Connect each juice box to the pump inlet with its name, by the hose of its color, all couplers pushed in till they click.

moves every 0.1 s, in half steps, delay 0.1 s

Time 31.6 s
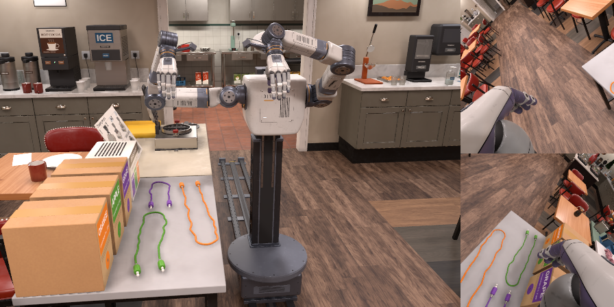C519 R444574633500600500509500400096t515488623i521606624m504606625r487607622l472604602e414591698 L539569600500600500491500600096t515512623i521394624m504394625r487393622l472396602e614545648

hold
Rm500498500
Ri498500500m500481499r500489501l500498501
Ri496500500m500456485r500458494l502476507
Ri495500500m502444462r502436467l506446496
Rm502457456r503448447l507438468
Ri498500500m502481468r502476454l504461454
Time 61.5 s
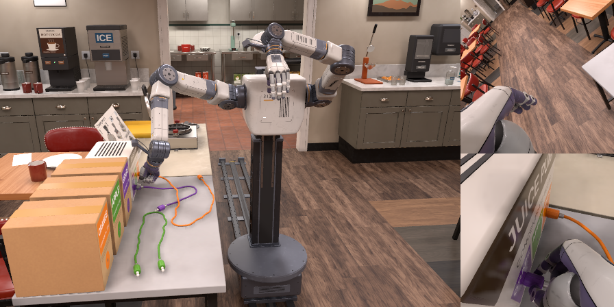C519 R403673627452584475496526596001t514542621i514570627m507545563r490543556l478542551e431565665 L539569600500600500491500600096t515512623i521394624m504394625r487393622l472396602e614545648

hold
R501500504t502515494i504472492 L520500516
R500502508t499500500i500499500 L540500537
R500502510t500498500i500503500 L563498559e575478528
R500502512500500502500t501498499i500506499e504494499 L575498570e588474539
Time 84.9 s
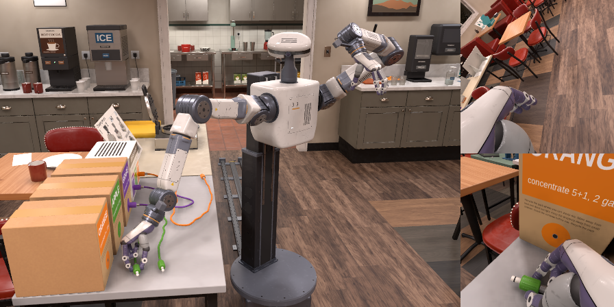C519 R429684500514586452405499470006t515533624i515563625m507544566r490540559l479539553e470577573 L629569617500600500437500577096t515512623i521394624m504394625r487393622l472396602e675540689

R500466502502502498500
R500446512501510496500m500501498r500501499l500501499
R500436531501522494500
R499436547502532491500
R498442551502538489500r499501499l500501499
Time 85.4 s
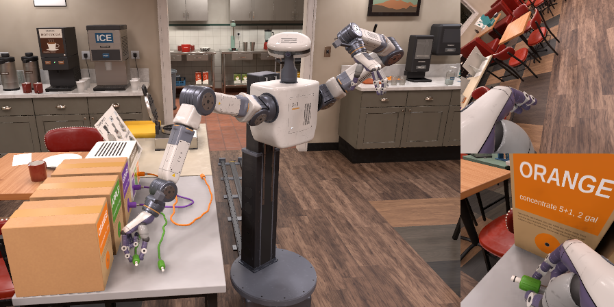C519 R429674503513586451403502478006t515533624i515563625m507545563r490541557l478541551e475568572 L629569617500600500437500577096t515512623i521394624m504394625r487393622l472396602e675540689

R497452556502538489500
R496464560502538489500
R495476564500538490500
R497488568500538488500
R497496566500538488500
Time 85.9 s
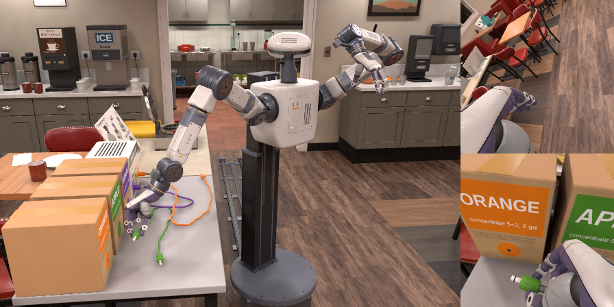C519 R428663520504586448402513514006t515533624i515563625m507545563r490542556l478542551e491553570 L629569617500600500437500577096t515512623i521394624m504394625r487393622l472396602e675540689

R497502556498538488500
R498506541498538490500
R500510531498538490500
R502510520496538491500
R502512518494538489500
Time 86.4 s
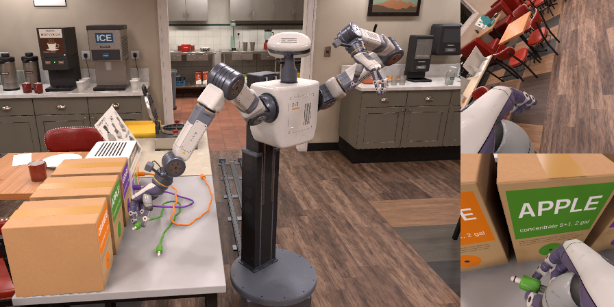C519 R427663531495584447412521542006t515533624i515563625m507545563r490542556l478542551e499554565 L629569617500600500437500577096t515512623i521394624m504394625r487393622l472396602e675540689

R501512516494536489500
R501512516494536491500
R501510514494538491500e542540475
R501512514492538491500e529532482
R501510516493538493500e516524489
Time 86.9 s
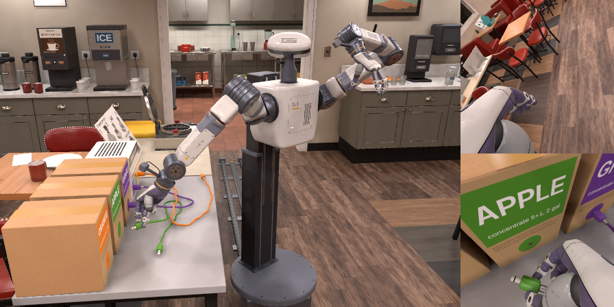C519 R427666535484582445433532567006t515533624i515563625m507545563r490542556l478542551e511563558 L629569617500600500437500577096t515512623i521394624m504394625r487393622l472396602e675540689

R501510516493538493500e507518493
R501510516491538494500e503512495
R501512516491538494500e499512496
R501512516491538496500e496508499
R501512514489538496500e492506500
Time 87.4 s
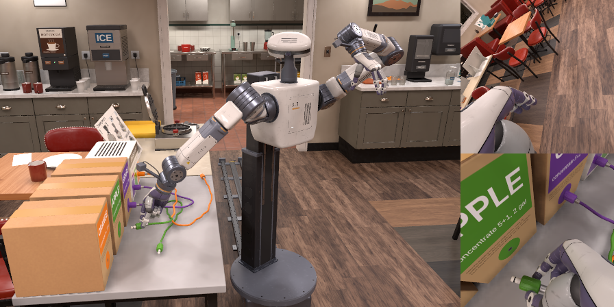C519 R427669539470579447461541583006t515533624i515563625m507545563r490542556l478542551e513568556 L629569617500600500437500577096t515512623i521394624m504394625r487393622l472396602e675540689

R496512513489538496500e488504500
R491514514489536498500e484510499
R478516511491530498500e472512502
R462518504496518499500e456516505
R461514498
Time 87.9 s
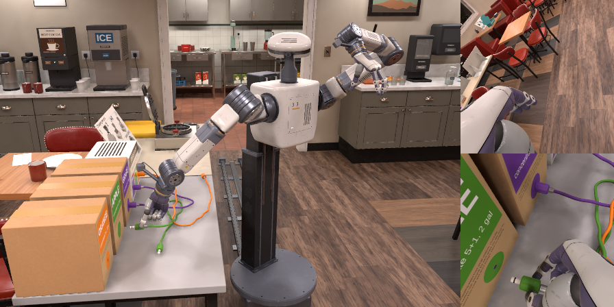C519 R424672543456575452489549587006t515533624i515563625m507545563r490542556l478542551e509570556 L629569617500600500437500577096t515512623i521394624m504394625r487393622l472396602e675540689

R477508498
hold
hold
hold
hold
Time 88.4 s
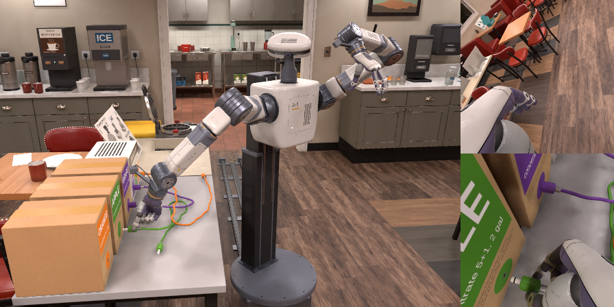C519 R419674543454575453492549587006t515533624i515563625m507545563r490542556l478542551e504572557 L629569617500600500437500577096t515512623i521394624m504394625r487393622l472396602e675540689

R498500498498502498500
R496500499500506498500e489496504
R496498499499508496500
R493498497499510496500
R489498498499508496500t504518494r500501500e485498505
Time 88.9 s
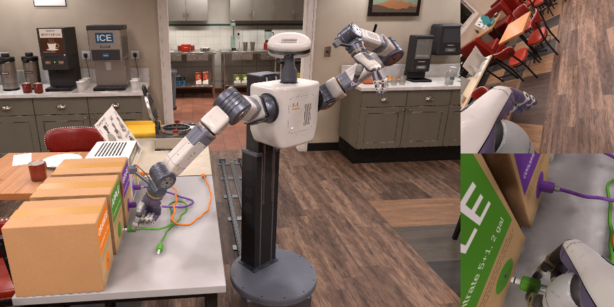C519 R418674543454576454496550586006t515533624i515563625m507545563r490542556l478542551e502572557 L629569617500600500437500577096t515512623i521394624m504394625r487393622l472396602e675540689

R487498496e479498506
R485500499e479494508
R486500501
R492500500
hold
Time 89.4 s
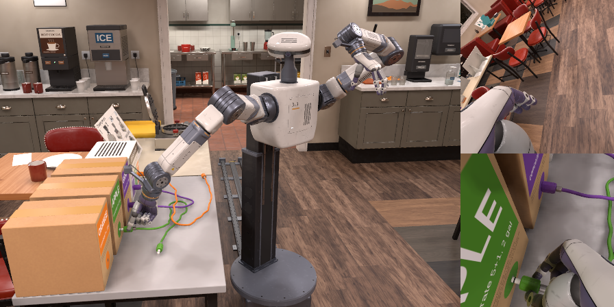C519 R415674542454577455499550587006t515533624i515563625m507545563r490543556l478542551e498571559 L629569617500600500437500577096t515512623i521394624m504394625r487393622l472396602e675540689

hold
hold
Rt503522492i504476490
Rt505534484i507465482l501500501e493492506
R498498500t505537481i508462479
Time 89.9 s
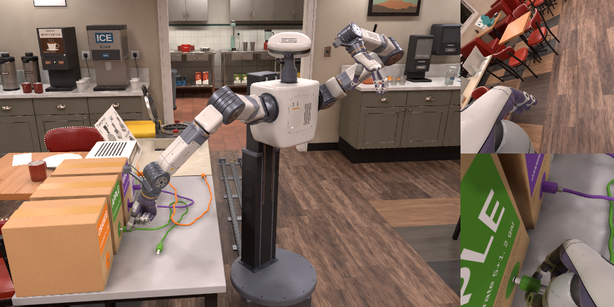C519 R415674542454576455499550586006t515533624i515563625m507545563r490543556l478542551e498571559 L629569617500600500437500577096t515512623i521394624m504394625r487393622l472396602e675540689

Rt506537481
R496498499e489494506
R491498498i508461478e485494507
R489498498e485496507
R487498496e487500505
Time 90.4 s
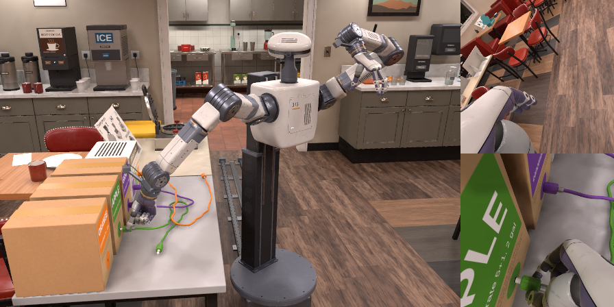C519 R414673542454577455499550587005t515535623i515563625m507545563r490543556l478542551e494569560 L630569617500600500437500577096t515512623i521394624m504394625r487393622l472396602e675540689

R487498495e489500504
R486496491e489500504
R490496490500502500500e489498506
R487494488
R483492485498502500500t506533483
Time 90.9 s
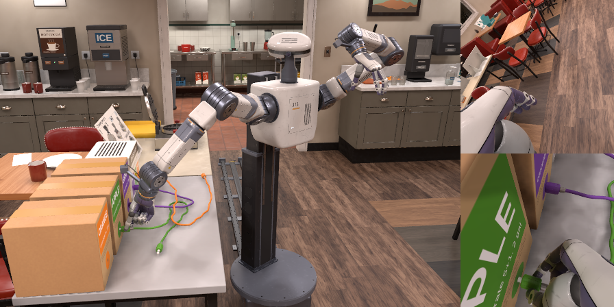C519 R413673541454577456501550587004t515536623i515565625m507545563r490543556l478542551e492569562 L630569617500600500437500577096t515512623i521394624m504394625r487393622l472396602e675540689

R478492484e483500507
R474492485498500500500t506529485l500500499e479502508
R471492486498500502500t506531483e481504508
R471492486e485506505
R471494486
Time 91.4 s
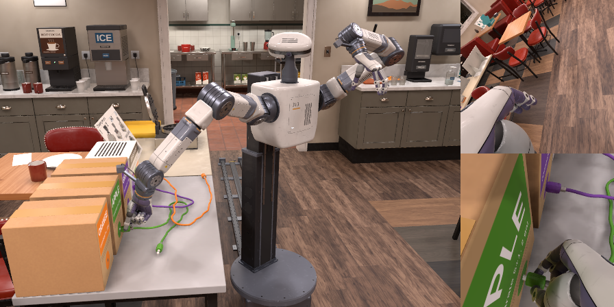C519 R411672540455578457504550587000t510543620i514572626m507545563r490543556l478542551e489569563 L630569617500600500437500577096t515512623i521394624m504394625r487393622l472396602e675540689

R477496486
R477496488t509524486
hold
hold
R480498490
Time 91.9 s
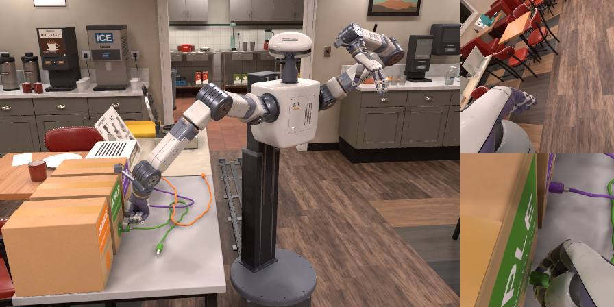C519 R410672539454578457504550587000t509547619i514575626m507545563r490543556l478542550e487570564 L630569617500600500437500577096t515512623i521394624m504394625r487393622l472396602e675540689

hold
hold
R497498496
R506500499
R506500499
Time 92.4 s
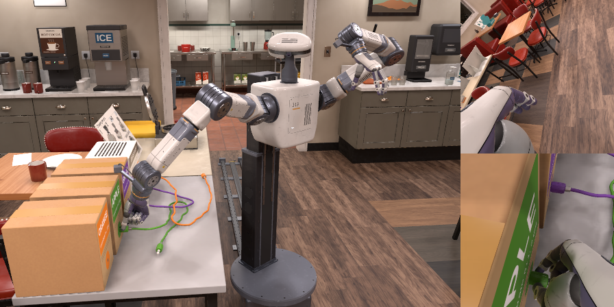C519 R409672539454577457503550586000t511547619i514575626m507545563r490543556l478542550e487570564 L630569617500600500437500577096t515512623i521394624m504394625r487393622l472396602e675540689

hold
hold
R501502504t505519490i506461487
R500504508t501507497i501486498
R498506511t500499500i500502500
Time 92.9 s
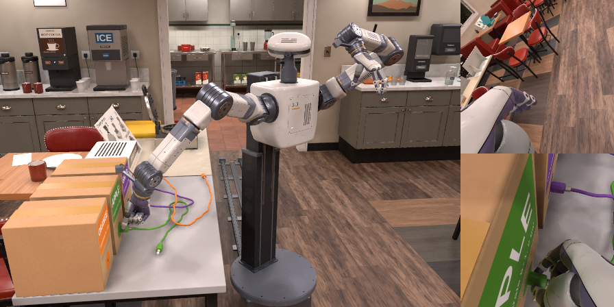C519 R410673540454577456502551586001t511543621i514571626m507545563r490543556l478542550e488569564 L629569617500600500437500577096t515512623i521394624m504394625r487393622l472396602e675540689

R500504512t501499500i501506500
R513486516502498500500t501498499i501507499
R524466518504492499500t502485502m500499505r500499502l500498504
R533456514506480501500t503481502i500499499m500499506r500498506l500499503
R538460507506468501500t503484503i500495500m500500506r500499504l501498506
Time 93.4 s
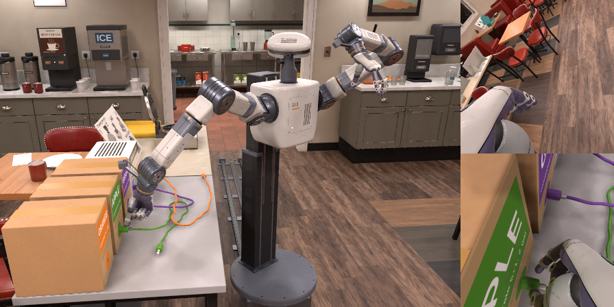C519 R413669543456577455498549587013t512534622i515579625m507544565r490542557l478541552e490564564 L629569617500600500437500577096t515512623i521394624m504394625r487393622l472396602e675540689

R536468499507462503500i500494500m499500506r500499503l501499502
R529474494507462503500m499500505r500500502l501498503
R525480493505462503500m500499504l501499503
R525480493504462501500m500500502r500500502
R527480493505462503500r500500502l500500502
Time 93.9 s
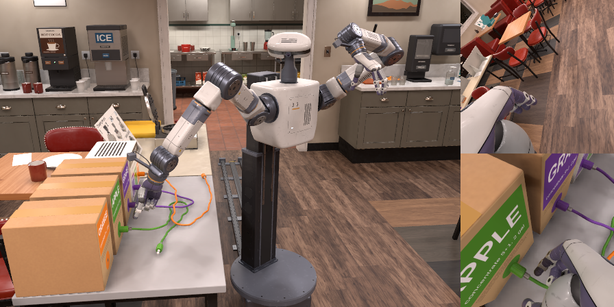C519 R422661542470579446468545584022t515522624i515573625m506543573r490541563l479538558e496553567 L629569617500600500437500577096t515512623i521394624m504394625r487393622l472396602e675540689

R527480493505460505500r500500502
R527484493505460505500r500500502l500501501
R527486493507462505500
R527488491507462507500
R527492491508462509500r500499501
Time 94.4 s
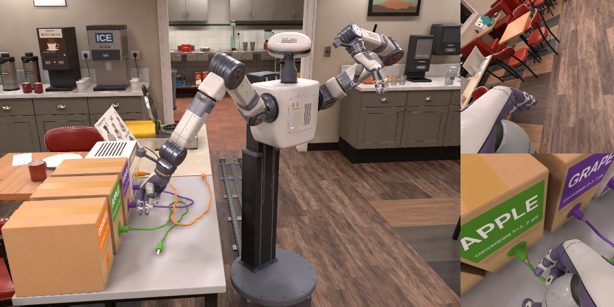C519 R429657540487581443440539570022t515522624i515573625m506544574r490541565l479539559e498546571 L629569617500600500437500577096t515512623i521394624m504394625r487393622l472396602e675540689

R527496491506462511500
R527498493506464511500
R527500493507464513500
R527502493507464513500
R527504491507464515500
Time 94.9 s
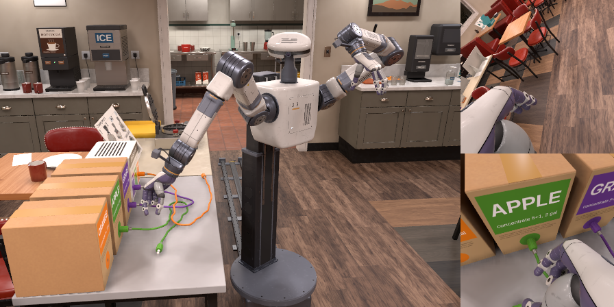C519 R437656538498584446414526545022t515522624i515573625m506544574r490540566l479539559e507545569 L629569617500600500437500577096t515512623i521394624m504394625r487393622l472396602e675540689

R527506491505464515500
R527508493506464517500
R529510492504464518500e549534472
R529514492502464520500e543536473
R525520493502468520500e530536478
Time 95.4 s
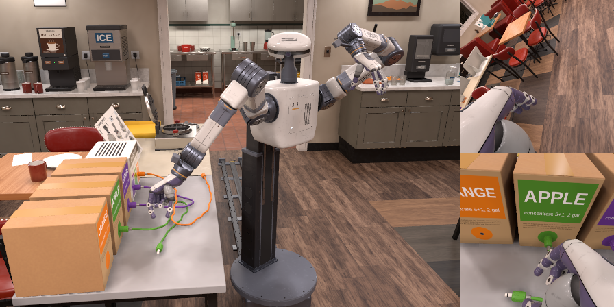C519 R445659535501586449402511515022t515522624i515573625m506544574r490540566l479539559e519552562 L629569617500600500437500577096t515512623i521394624m504394625r487393622l472396602e675540689

R519536494501474516500e514544477
R514548497500482512500e502550477
R506536499500492508500e497534484
Re499514494
hold
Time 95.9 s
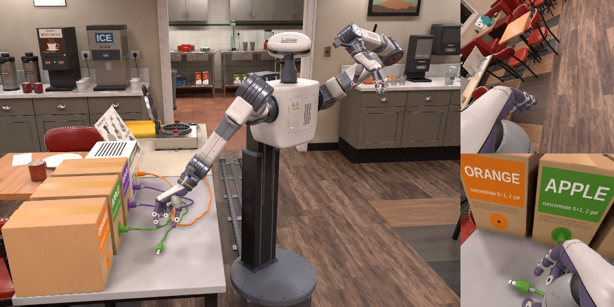C519 R448666535500587450400500502022t515522624i515573625m506544574r490540566l479539559e521561558 L629569617500600500437500577096t515512623i521394624m504394625r487393622l472396602e675540689

hold
hold
hold
R485508487500498500500e478502500
R471514475e457504500
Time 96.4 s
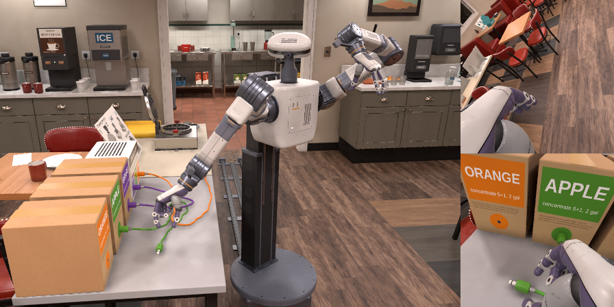C519 R448666535500587450400500502022t515522624i515573625m506544574r490540566l479539559e521561558 L629569617500600500437500577096t515512623i521394624m504394625r487393622l472396602e675540689

R469526476e449512500
R476534482e455518499
R488538490e465524497
R497538496e469522498
R500538500e471524498
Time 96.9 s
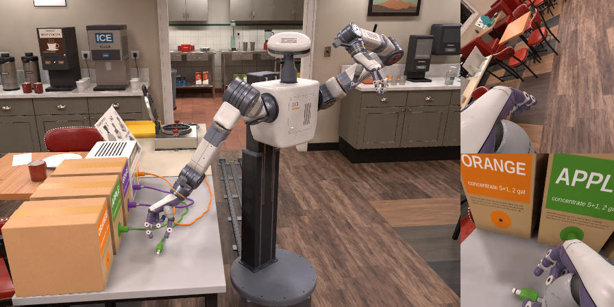C519 R442674530500587450400501501022t515522624i515573625m506544574r490540566l479539559e510564558 L629569617500600500437500577096t515512623i521394624m504394625r487393622l472396602e675540689

R500540502e465520501
R500540502e465522501
R500536500e466520503
R500520500e480512502
Re492504502
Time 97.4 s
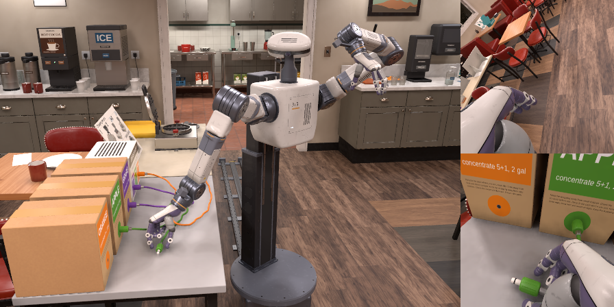C519 R442684530500587450400500501022t515522624i515573625m506544574r490540566l479539559e502570558 L629569617500600500437500577096t515512623i521394624m504394625r487393622l472396602e675540689

hold
Rt500499501
hold
Rt500504500i500495500
R500502500t500505500e491498504
Rt500506500i500495500e489498504
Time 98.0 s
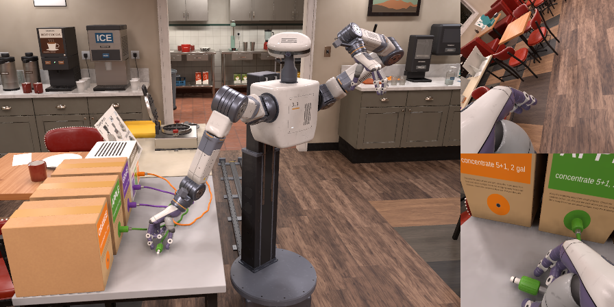C519 R442684530500587450400501501019t515523625i515571625m506544574r490540566l479539559e501570558 L629569617500600500437500577096t515512623i521394624m504394625r487393622l472396602e675540689

Ri500495500
Rt499505500i500495500
Rt499505500i500495500
Rt499505500i500495500
Rt499505500i500495500
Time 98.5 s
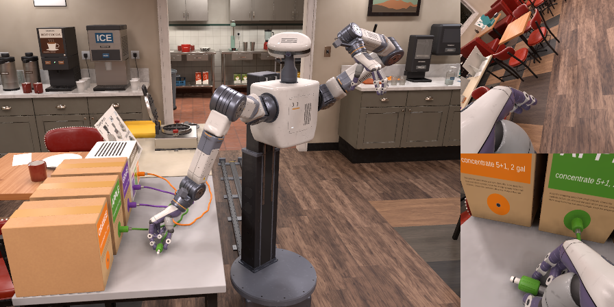C519 R442684530500587450400501501010t516529625i516564626m506544574r490540566l479539559e499570559 L630569617500600500437500577096t515512623i521394624m504394625r487393622l472396602e675540689

Rt499502499i500498499
Rt499509497i501492497m500500499r500500499l500500499
Rt500517494i502485494m500500497r500500497l500500497
Rt501520494i503483494
Rt500513497i502489497m500500497r500500497l501500497
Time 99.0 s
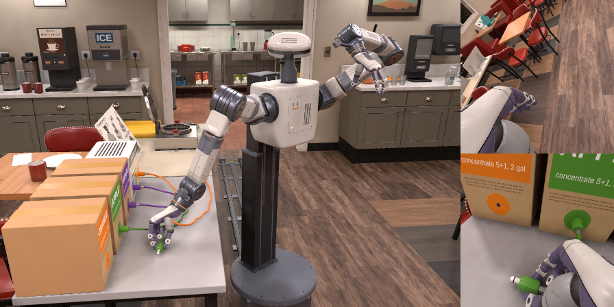C519 R442684530500587450400501501007t516531624i515561625m506544572r490540564l479539558e499570559 L629569617500600500437500577096t515512623i521394624m504394625r487393622l472396602e675540689

Rt500509498i501492498m500500497r500500497l501501498e493498504
Rm500500497l501501498
Rm500500497r500500497l500500498e485494507
Rt500510497i502490497m500500497r500500497l500500498
Rt500509497i502491497m500500497l500500498e483496507
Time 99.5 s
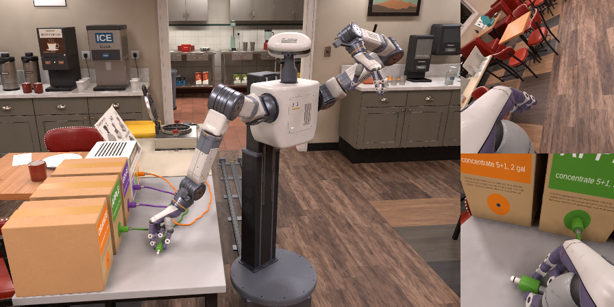C519 R442684530500587450400501501007t516531625i515562625m506544568r490540560l479540554e498569559 L630569617500600500437500577096t515512623i521394624m504394625r487393622l472396602e675540689

R498490500m500500497r500501497l500501498e484484511
R498466502500502500500m500500497l500501498e491466516
R496442519500508502500e510444518
R494424542500520502500
R491422565500530500500m500501499r500502499l500501499
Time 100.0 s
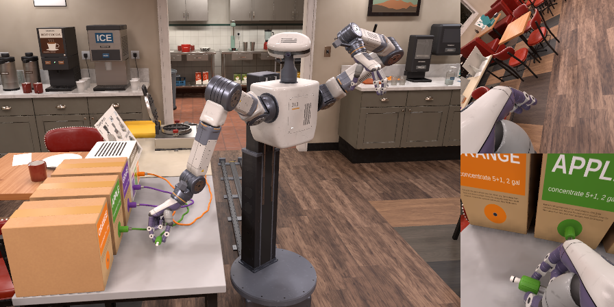C519 R441676533497587450400500505007t516531624i516562625m506544564r490541557l478541551e496562563 L629569617500600500437500577096t515512623i521394624m504394625r487393622l472396602e675540689

R486430582500536500500t501511497i501489497
R482452595500538500500t501513496i501487496
R478474604500538500500t501515495i502486495r499501499
R477490611500538500500t501517495i502484495
R478498613500538500500t501519494i503482494e481498508
